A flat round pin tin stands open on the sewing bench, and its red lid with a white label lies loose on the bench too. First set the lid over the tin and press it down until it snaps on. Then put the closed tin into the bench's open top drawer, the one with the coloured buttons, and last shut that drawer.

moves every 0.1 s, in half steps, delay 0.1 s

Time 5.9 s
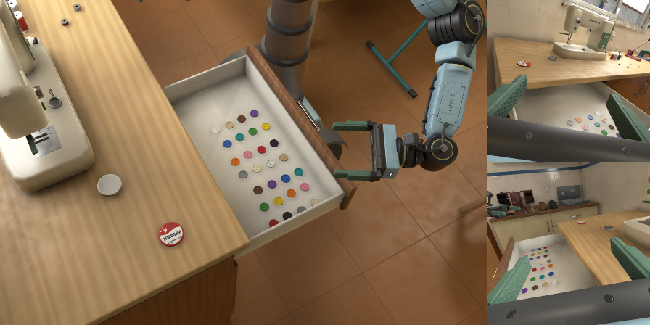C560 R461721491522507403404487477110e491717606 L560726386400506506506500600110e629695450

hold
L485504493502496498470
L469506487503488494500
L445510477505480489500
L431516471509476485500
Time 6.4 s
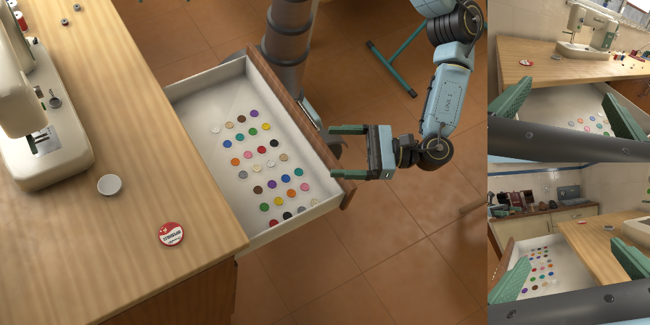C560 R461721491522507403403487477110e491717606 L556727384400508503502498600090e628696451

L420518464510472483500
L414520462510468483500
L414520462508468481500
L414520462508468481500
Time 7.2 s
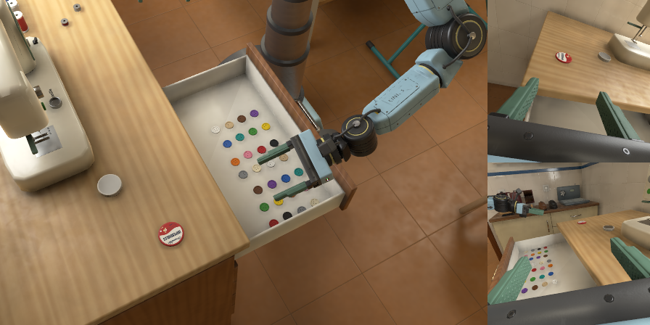C560 R461721491522507403403487478110e491717606 L521734369413535465459489591080e623689433

L443512475507478487500e431416394
L451512473507478485500e430448427
L455514472507478485500e435480452
L451516473507478487500e437508472
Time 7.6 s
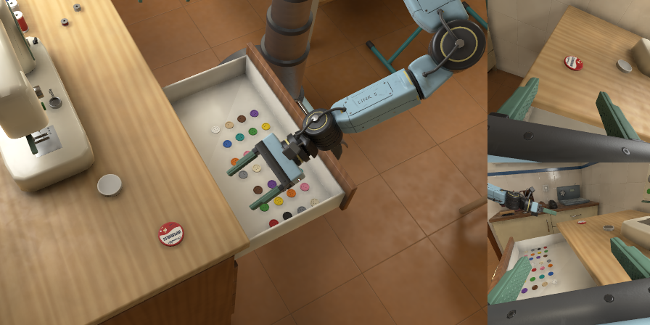C560 R461721491522507403403487478110e491717606 L509737364422543454445489583080e610673412

L439516470509474485500e428536485
L425518469510470483500
L419522470510470481500
L418518468510470483500
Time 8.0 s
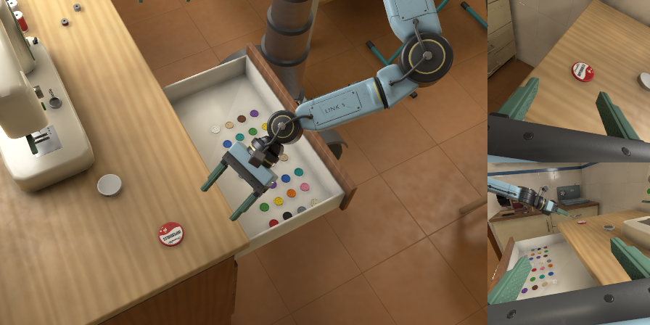C560 R461721491522507403403487478110e491717606 L495741357439555442428492569080e594679407

L423516471510470483500
L429514475511472485500
L446510483507480489500
L465506489503486494500
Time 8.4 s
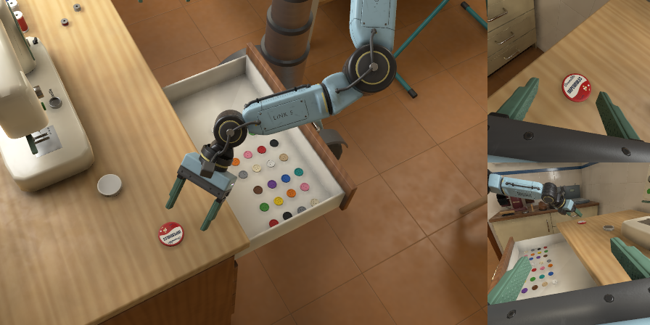C560 R461721491522507403403487478110e491717606 L479744351460566436414498551080e569688408

L485502493
L496500496
L502500498500500500500
L500500500
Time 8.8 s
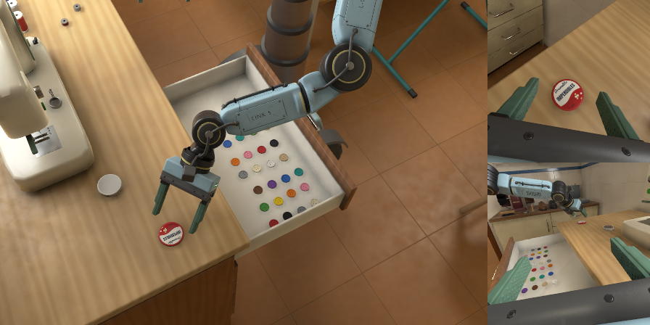C560 R461721491522507403403487477110e491717606 L474745349466568435411500546080e560689410

L500502498500500500492
L496512496
L491522491
L487532487
L485536487
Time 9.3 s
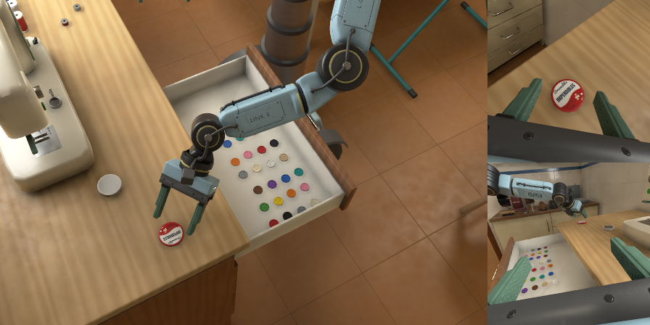C560 R461721491522507403403487477110e491717606 L473747348466568435411500546072e558690411

L489532491
L495526494
L498522498
L498518500
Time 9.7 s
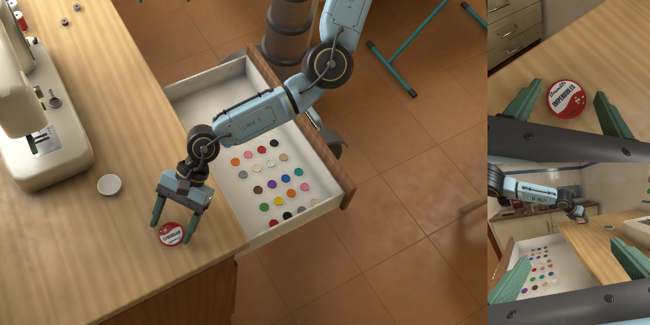C560 R461721491522507403403487477110e491717606 L471754346466568435411500546072e552691414

L500510500
hold
hold
L500508500502500500460
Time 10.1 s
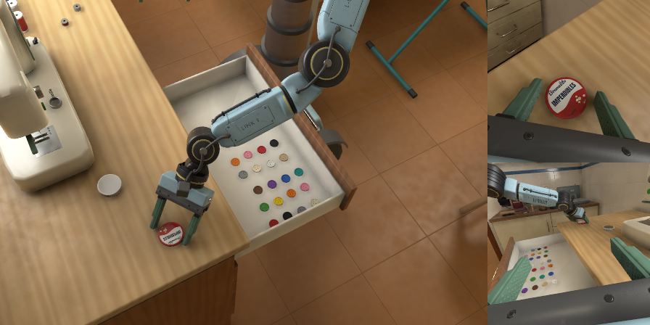C560 R461721491522507403403487477110e491717606 L470756346466568435411500546072e551692415

L500508500502500500460
L500508500502500500460
L498508500502500500460
L498508502500500500490
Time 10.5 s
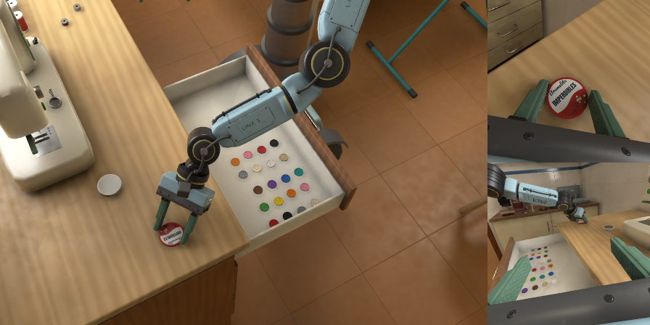C560 R461721491522507403404487477110e491717606 L471756346466568435411500546056e551692415

L498508500500500500490
L498500502502504500490
L498488502502508500500
L491470509500514500500
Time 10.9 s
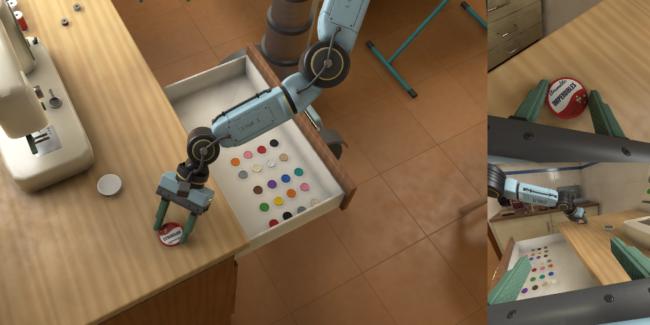C560 R461721491522507403403487477110e491717606 L470756346466568435412500547056e551692414

L480456524500520500500
L466462546500524500500
L452480565500528500500
L442494580500530500500
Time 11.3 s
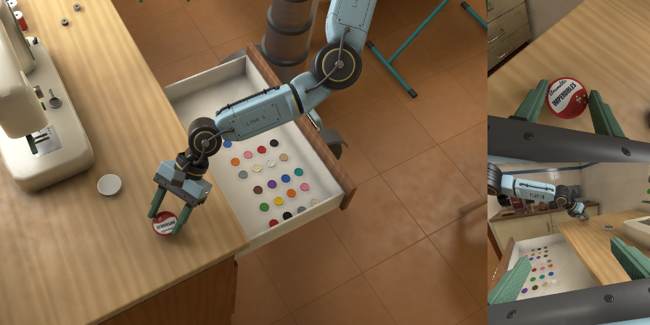C560 R461721491522507403403487477110e491717606 L466748351457568441419500558056e556689411

L440496584500530500500
L444496580500528500500
L449496573502526500500
L458498560502522500500
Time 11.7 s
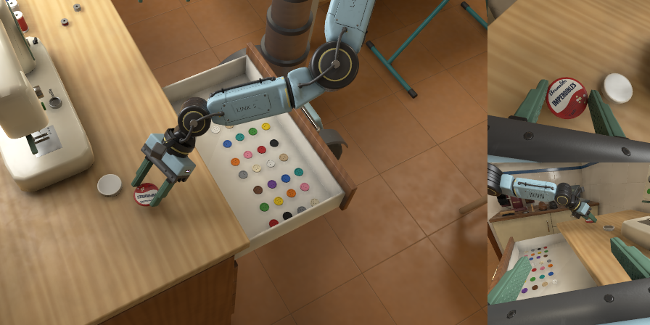C560 R461721491522507403403487477110e491717606 L454747368446568451433500574056e555690412

L472498541500514500500
L484500524500508500500
hold
hold
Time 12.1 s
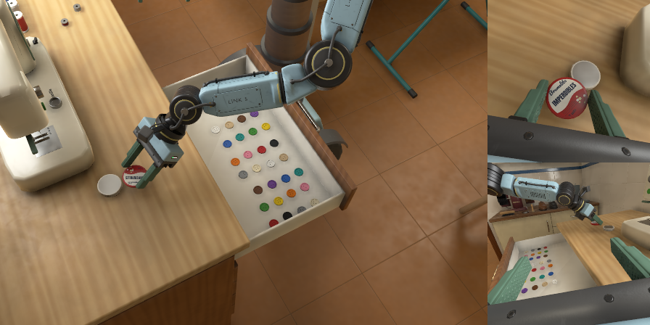C560 R461721491522507403403487477110e491717606 L448747378441569457442500581056e552690413

hold
hold
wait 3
L483502496
L465506493
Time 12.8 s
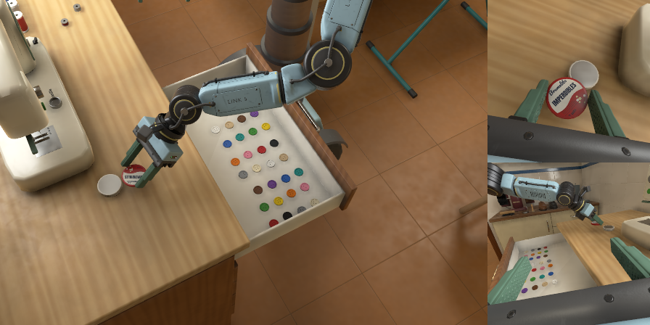C560 R461721491522507403403487477110e491717606 L448747378440569458442500582056e552690413

L445510491
L437514490
L447514493
L468516497
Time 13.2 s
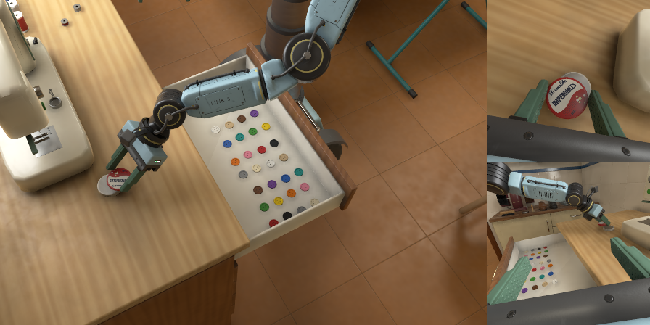C560 R461721491522507403403487477110e491717606 L437749376440569458443500582056e539689418

L488518497
L498522498
L500528500
L502534502
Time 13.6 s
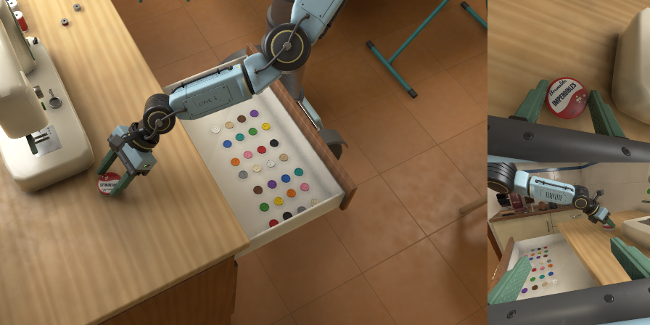C560 R461721491522507403403487477110e491717606 L433752375440568458443500582056e532689422

L504544502
L504552502
L506554503
L508550503
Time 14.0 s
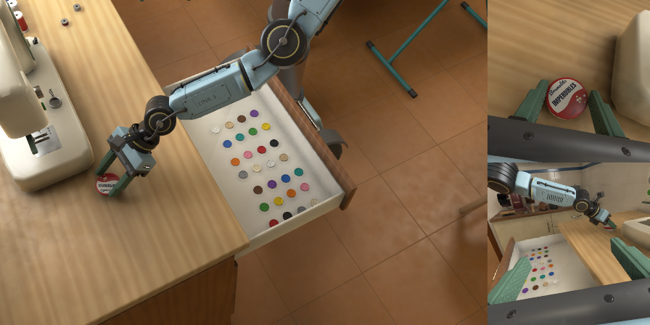C560 R461720491522507403404486477110e491717606 L432753375438566457443500582057e529689424

L511536505
L511520505
L510498503
L511474505
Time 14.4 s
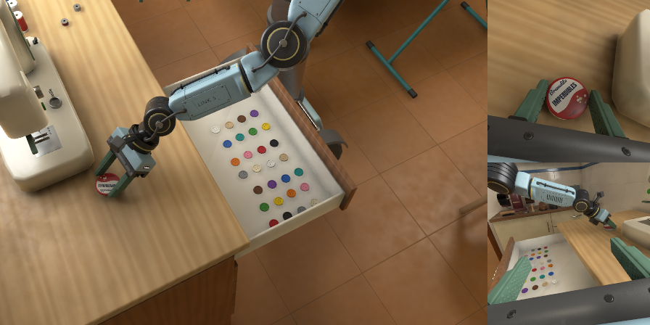C560 R461721491522507403403487477110e491717606 L432753375439566457443500582056e530689423

L515456509502498498500e538500474
L525454514
L551470525500498500500
L570486535
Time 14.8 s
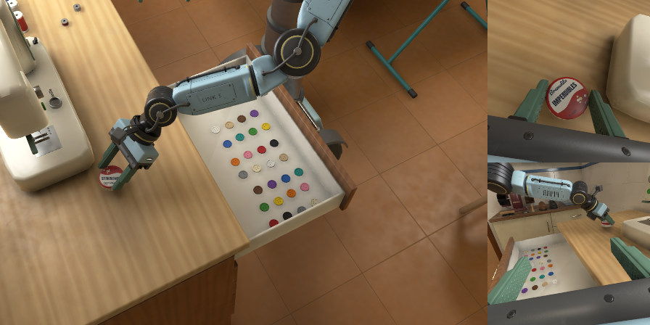C560 R461721491522507403403487477110e491717606 L435746377441569457442500581056e538689418

L576496539
L568496535500498500500
L551498527
L532500517
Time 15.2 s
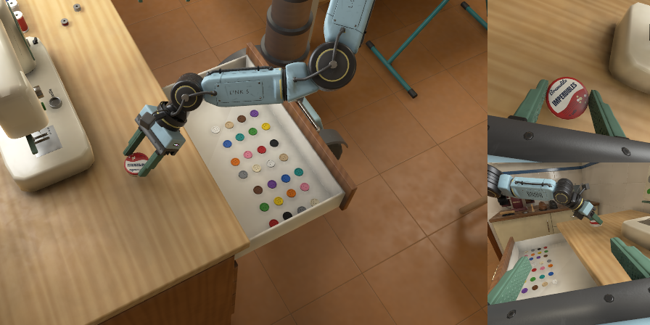C560 R461721491522507403404487477110e491717606 L450744385441569457441500581056e556691413

L515500509
hold
hold
hold
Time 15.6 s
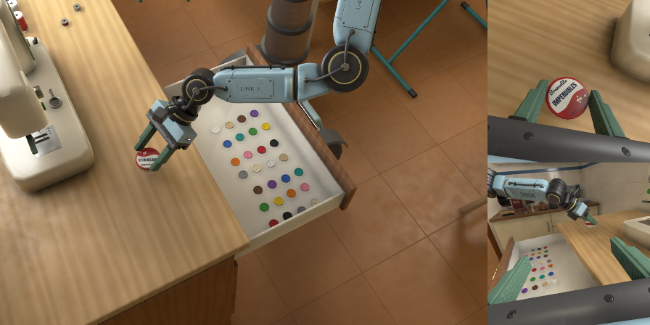C560 R461721491522507403404487477110e491717606 L455744387442569457440500580056e561691412

hold
hold
L498502502
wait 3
L515500509
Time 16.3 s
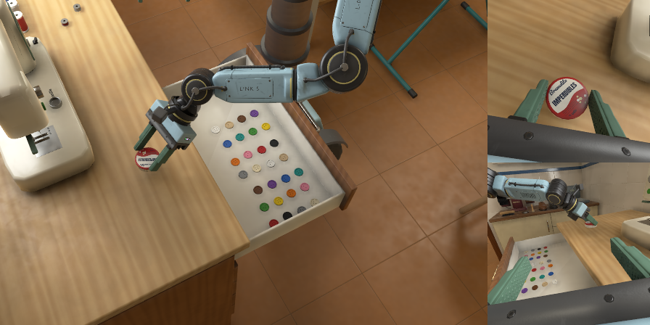C560 R461721491522507403403487477110e491717606 L455744387442569457440500580056e560692412

L534500517
L559502528500498500500
L576502539
L587504546498498500500
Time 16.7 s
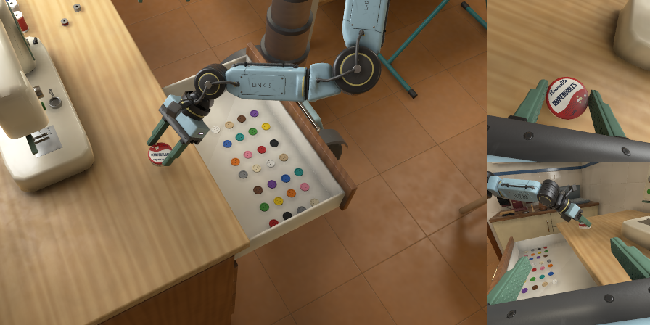C560 R461721491522507403403487477110e491717606 L464744392442569456440500580056e567691411

L593504549498496500500
L597506551500496500500
L593514547
L572544537500498500500e552506515
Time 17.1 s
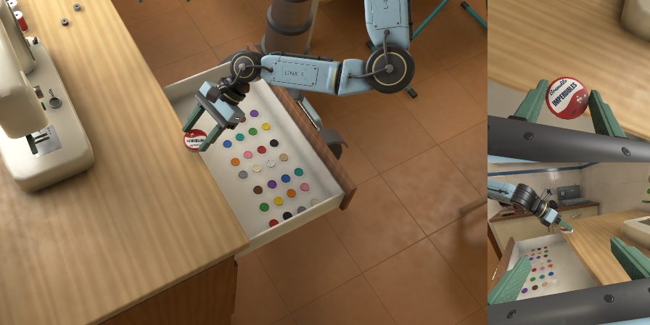C560 R461721491522507403404487477110e491717606 L484745403443568455438500578056e584689410

L551576525
L525598514
L508604503
L502608500
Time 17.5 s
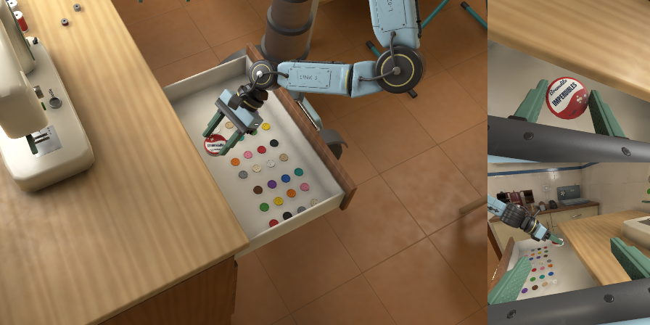C560 R461721491522507403404487477110e491717606 L493762407443568454437500578056e591693415

L500602500
L502586502
L502566502
L502544502
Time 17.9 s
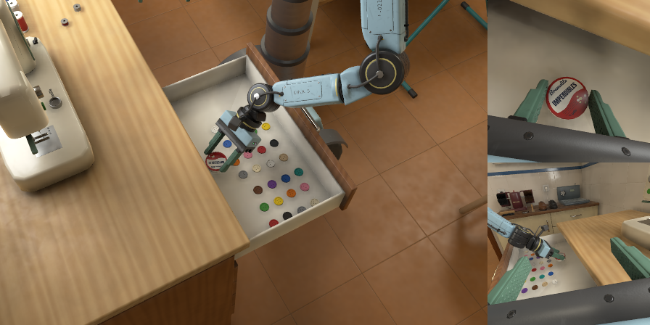C560 R461721491522507403403487477110e491717606 L493782407443568454437500578056e587703423

L500530500
L500524500
L500520500
L500512500
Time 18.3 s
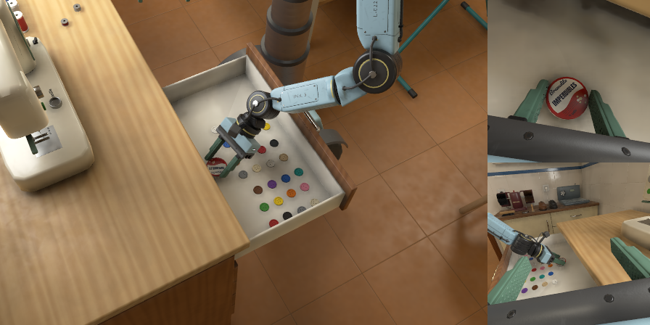C560 R461721491522507403403487477110e491717606 L493788408443568454437500578056e585707427

hold
hold
L504512500502500498516
hold
hold
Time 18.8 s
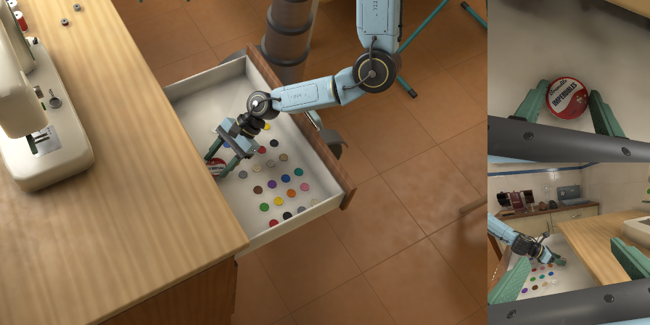C560 R461721491522507403403487477110e491717606 L493789408443568454437500578062e585707427

hold
L500496502
L504482504
L511464509
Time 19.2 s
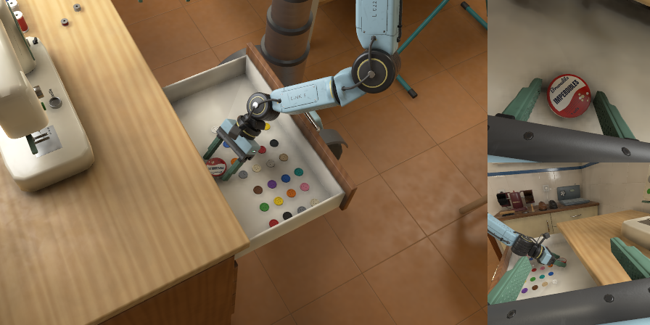C560 R461721491522507403403487477110e491718606 L493790408443568454437500578072e584707427

L523444526500502498500
L532434543500508498500
L544434562502512498500
L554444575502516496500
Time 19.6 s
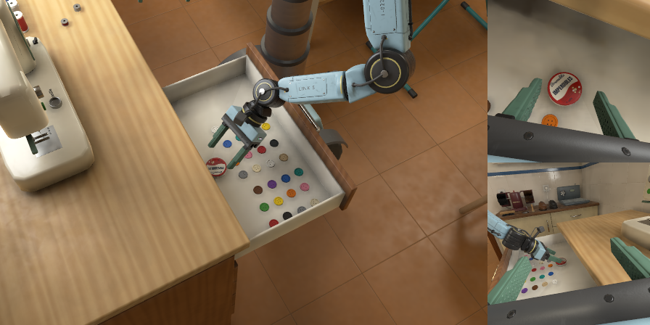C560 R461721491522507403403487477110e491717606 L498779413443569456439500579072e591701423

L556452583502518496500
L559458587502518496500
L561466588502518496500
L561470590502516496500
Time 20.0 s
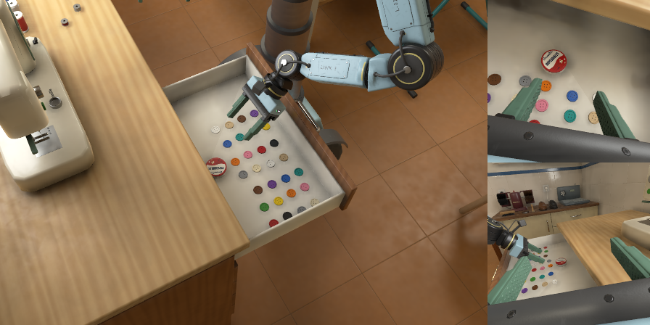C560 R461721491522507403403487477110e491717606 L510768430440571464449501586072e601693419

L561474590502516496500
L561478592504516496500
L565486592504518496500
L569492588502518496500
